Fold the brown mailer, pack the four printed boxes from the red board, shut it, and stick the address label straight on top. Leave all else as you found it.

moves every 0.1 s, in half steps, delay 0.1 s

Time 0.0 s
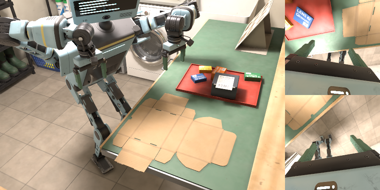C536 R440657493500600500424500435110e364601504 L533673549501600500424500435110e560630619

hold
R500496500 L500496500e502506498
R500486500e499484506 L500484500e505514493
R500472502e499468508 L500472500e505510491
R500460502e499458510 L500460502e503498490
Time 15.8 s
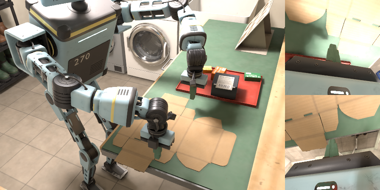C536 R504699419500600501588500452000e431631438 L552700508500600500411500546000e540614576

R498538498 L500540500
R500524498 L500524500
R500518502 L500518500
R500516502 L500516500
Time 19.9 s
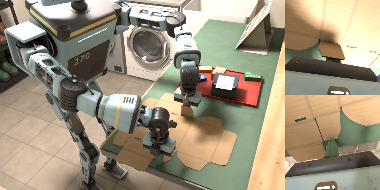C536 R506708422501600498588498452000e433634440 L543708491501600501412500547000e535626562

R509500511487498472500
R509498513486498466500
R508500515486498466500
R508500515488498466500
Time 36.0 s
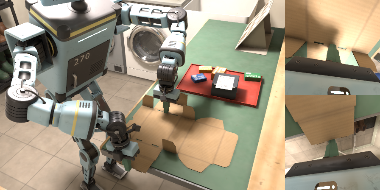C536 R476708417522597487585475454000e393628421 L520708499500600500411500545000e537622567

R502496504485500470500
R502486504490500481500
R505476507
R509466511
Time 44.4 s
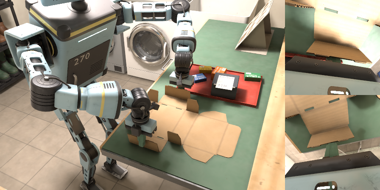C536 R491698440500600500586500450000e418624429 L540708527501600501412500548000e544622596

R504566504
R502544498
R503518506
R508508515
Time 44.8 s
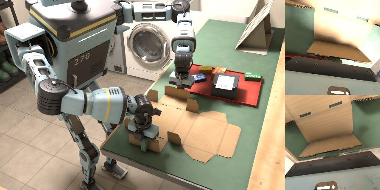C536 R491708440499600499586500449000e420629430 L540708527500600501412500548000e544622596

R512506522502500498500
R511500523
R513492526
R513484524
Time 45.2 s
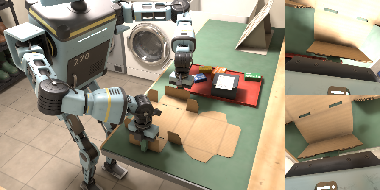C536 R492707441499600498586500449000e421629431 L540708527501600501412500548000e544622596

R513478524
R515474526e506484503
R515474528e508484503
R515484526
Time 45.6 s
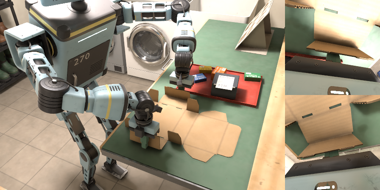C536 R493702442499600498586500449000e421625431 L541708527501600502412500548000e544622596

hold
hold
R510504519
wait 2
R515496528
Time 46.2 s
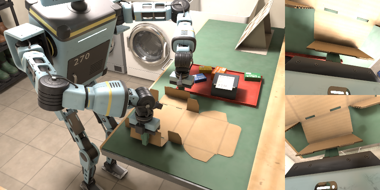C536 R493701443499600498586500449000e421625431 L541708527501600502412500548000e544622596

R518490536
R525488545 L497502494
R530494554 L500502500
R535504565 L498502496
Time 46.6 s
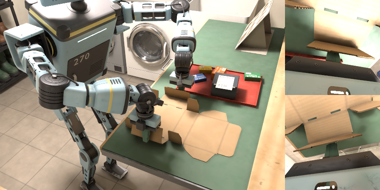C536 R495697446499600497586499448000e424623432 L541708529501600502412500548000e544622597

R536516571508498497500
R539530577517496492500e530522522 L494502483
R504504496500500500510 L504504498500500500500
R491516471493502505505
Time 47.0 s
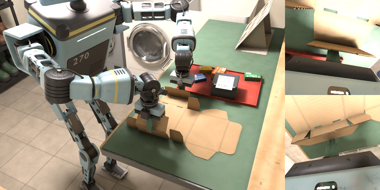C536 R499691453500600498586499449005e427621435 L541708530502600502412501547000e544621597

hold
hold
hold
hold
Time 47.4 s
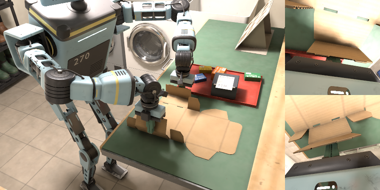C536 R499692451500600497585498448000e427621434 L542708530502600503412500547000e544621598

hold
R509502513506494501500 L502504496498498504500
R513502524508488501500 L500506496493498505500
R516504532
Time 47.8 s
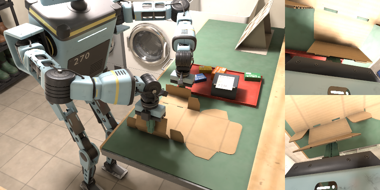C536 R500692452500600499587500451000e428621435 L542708530500600502412499547000e544622599

R518514532
R517528530
R516528522502500498500
R513530524511500495500
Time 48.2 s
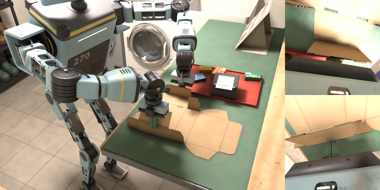C536 R503694459500600500588500453000e432624438 L542708530500600500411500547000e544622599

R512532522515500492500
R502538502504500498500
R492540483489500505500
R481534474489500505500
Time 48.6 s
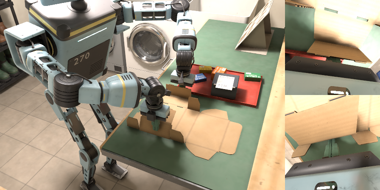C536 R504703460501600502588500452000e432629439 L542708530500600500411500546000e544622599

R475524473
R480520486
R488520503
R495516507
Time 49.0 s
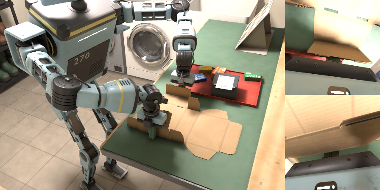C536 R500707457500600501588500453000e429631436 L542708530500600500411500546000e544622599

hold
hold
hold
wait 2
R502504496
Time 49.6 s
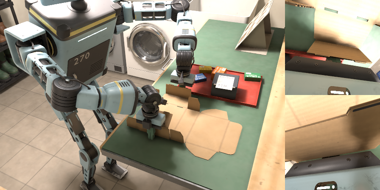C536 R499708458500600501588500452000e429631437 L542708530500600500411500546000e544622599

Re504494500
hold
hold
hold
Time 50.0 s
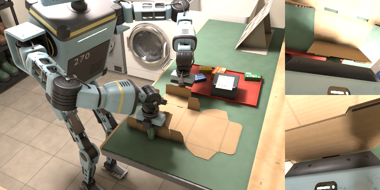C536 R499708458500600501588500453000e429630436 L542708530500600500411500546000e544622599

R504502504
R509502511 L501504494
R510502517 L497504490
R510502517 L496502485
L494494485
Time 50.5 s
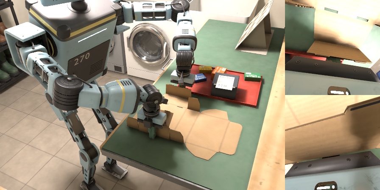C536 R501708459500600500588500452000e431631438 L542708530500600501411500546000e544622599

R507502511 L494484483
L492474481
L490468481
L487464476
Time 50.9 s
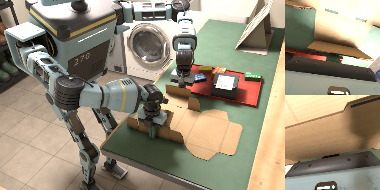C536 R501708459499600499588500452000e431631438 L542705529500600502411500546000e544620598

L483464470
R503502508504498498500 L480466463
R502502504 L477470459e497482471
R500502502 L477476459
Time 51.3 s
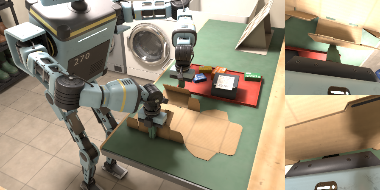C536 R501708459499600500588501453000e431631438 L539697524500600501411500546000e544616595

L477480459
L480496463
L482512466498500502500
L484526468491500505500
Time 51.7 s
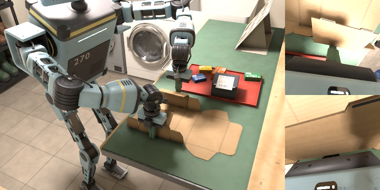C536 R501708459500600501588501453000e431631438 L534695514499600500411499546000e543616587

L485530472485500508500
L492520485487500507500
hold
hold
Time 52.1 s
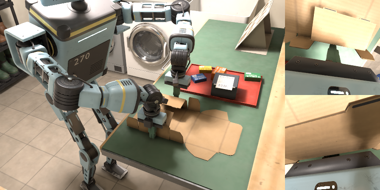C536 R501708459500600501588501453000e431631438 L532699511495600492411499546000e543620587

L498500498
R498496496 L502500504502500500500
R485470474 L509492541506500497500e503484525
R468442450 L519482579511500493500e505474557
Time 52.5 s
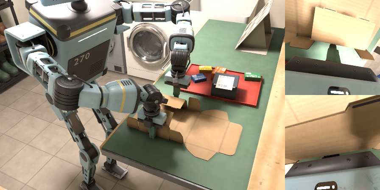C536 R500707459500600501588501453000e429629436 L533699512496600493412499547000e543619589

R446438445 L527470592511500493500e503474573
R427448455 L532458584e499476576
R421458489 L525440557504500498500e496474564
R419458521 L516420532e493466539
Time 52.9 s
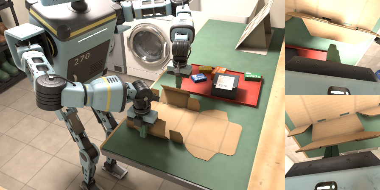C536 R487695448500600501588500453000e413621427 L538691530499600499411500546000e543613605

R420460543 L509408513e493462525
R429464552 L504406502e492460513
R456482535 L500448502
R486490512 L500480498
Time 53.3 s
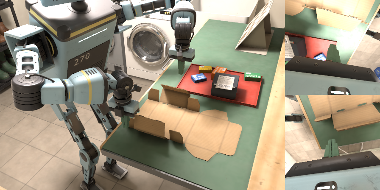C536 R470686458501600500588500453000e404617423 L540671533500600499411500546000e542605609

L500504500
hold
hold
hold
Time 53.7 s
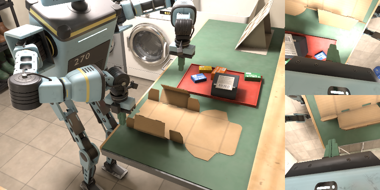C536 R470686458500600501588501453000e404617423 L540671533500600500411500546000e542606609

hold
hold
R500500502 L502502498
hold
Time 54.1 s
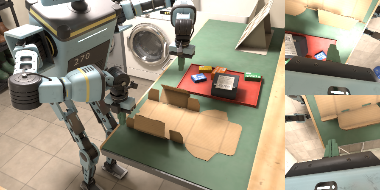C536 R470686458500600501588501453000e404617423 L540671533500600500411500546000e542606609

hold
hold
R507494529 L478500463500500500519
R511490560498500498507 L456498428500500500537
R509496576495498491500e541488515 L450498414e495490409
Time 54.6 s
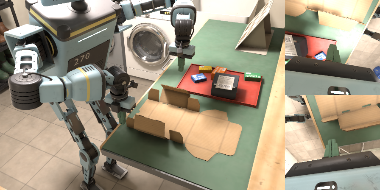C536 R471685463500600501588500453000e408616425 L537671528500600500411500546013e542605601

R505500577492498485526 L450498414500498500535e491486406
R511502546493500487500 L449498417e486490410
R521502507498500496537 L451502418498500500521e484498416
R526504487 L453516418498500502500e482510417
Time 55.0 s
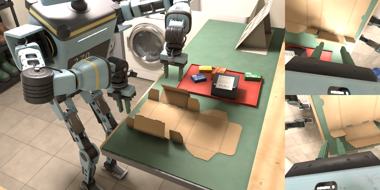C536 R473685475508600496588491454037e414615427 L526671509500600500411500546062e540603581

R526504487500500500522 L455530422496500504504e481516425
R519506490 L463556437491500505500
R511510493 L473576453487500507500
R506520497 L479586459483498508500
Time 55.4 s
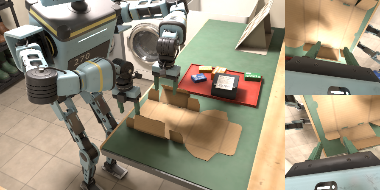C536 R478686472508600496588491454066e416616428 L517680493497600496411499546074e537610568

R502528498 L481590459479498510500
R500532500 L482592462475500511500e502564498
R502528500 L484584468475500511500e503560508
R502518500 L490564483483500508500e501548506
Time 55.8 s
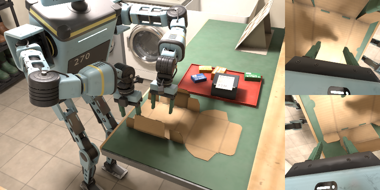C536 R479692472508600496588491454066e417620428 L513700484489597480411499545074e537624566

L498542496e500528502
L502518500
hold
hold
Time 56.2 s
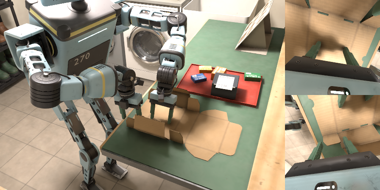C536 R479694472508600496588491454066e417620428 L512707483487596475411500545074e537628566

L500510500
R502500498 L500516500
R522500488 L500522502
R543498479 L500526502
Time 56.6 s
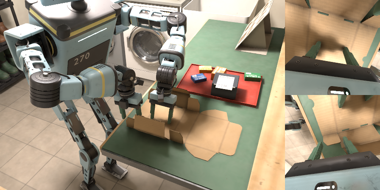C536 R481694471508600496588491454066e418620429 L512707483488596475411501545073e537628566

R551492476498500498500
R558488471497500492500
R566496468494500485500
R568508466492502485500e519500510 L498526502
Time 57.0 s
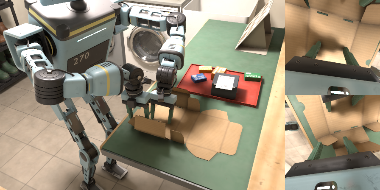C536 R492688466511599494588487454067e421619431 L512707483488596474411501545073e537628566

R564524467e523508513
R556530470497500494523e524516515
R546508471502500502500
R540484470507500513530
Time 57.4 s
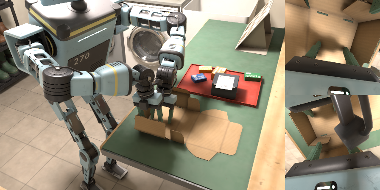C536 R502689461511599494588488454088e428620435 L512707483488596474411501545073e537628566

R553480464507500511500
R569492462507500509508
R565512463505502509500
R556524470503500506500
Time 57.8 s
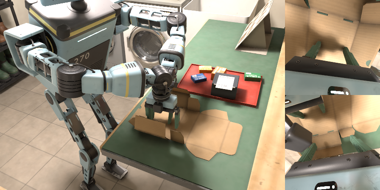C536 R516688453501600500588499453110e439622444 L512707483488596474411501545073e537628566

R534536482502500504500
R513542491
R488530503
R470510515502500502500e477492473
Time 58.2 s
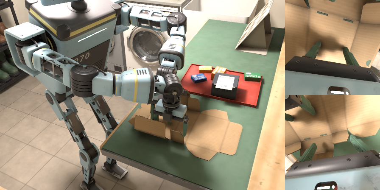C536 R517694452500600500588500453110e443627448 L512707483488596474411501545073e537628566

R459494519505500509500e479484475
R453488527510500517500
R448492530513500526500
R446498532515498530500
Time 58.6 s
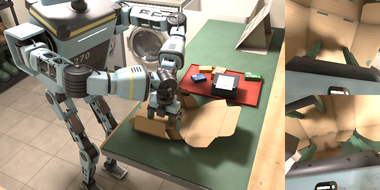C536 R510689456494600504588507453110e439623444 L512707483488596474411501545073e537628566

R444510534515498530500
R446520532513498526500
R450528528
R455532525e484510486
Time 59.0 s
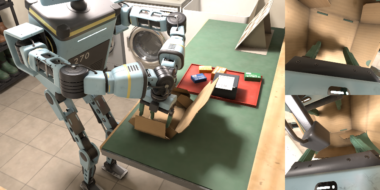C536 R500688462484598509587519454109e436623441 L512707483488596474411501545073e537628566

R470534517500500500500
R487536507493500487500
R500528498495498491500
R511522493502498504486
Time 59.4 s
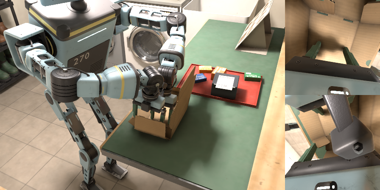C536 R496690465491599505588511454110e431622437 L512707483488596474411501545073e537628566

R519524490
R521526490502500500472
R521530490497500492500
R517532492492500483476
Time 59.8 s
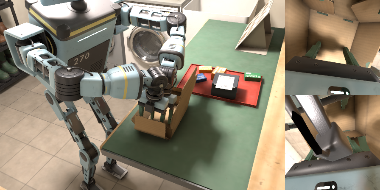C536 R501690463490599505588511454075e434623439 L512707483488596474411501545073e537628566

R511532493494500485500
hold
R498524498500500498500
R498524500500500498484 L500524502502502502496
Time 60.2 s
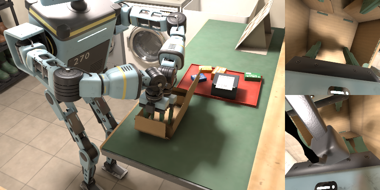C536 R502691462497600502588503453056e433623438 L512707483488596474411501545073e537628566

R498526500 L503492508504502498500
R500524498500500500483 L508450517509502495490
R498524500 L512408518507500493500e506434515
R498518502 L511398523507500491497e504426517
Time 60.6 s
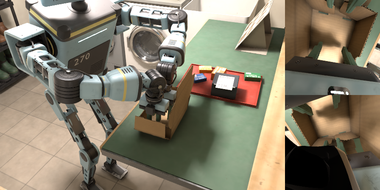C536 R503693462497600501588503453025e432624438 L514693486493597478411503545060e538621568

R498518502502500502500 L518408536507500489500e507434529
L524422551507500489500e509442543
L534436568504500486500
L543454582502500484500
